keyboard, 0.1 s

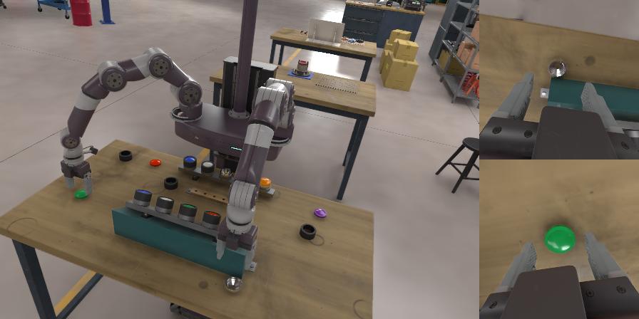R -546 860 1068, 0 100 0, -94 0 33, 74. L 58 735 656, 0 100 -1, -93 0 37, 74. Base. Camera 1752, 5 53 85, 100 -10 0

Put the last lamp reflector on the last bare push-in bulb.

R> f7 w1 L> d1 f19 w4 e2
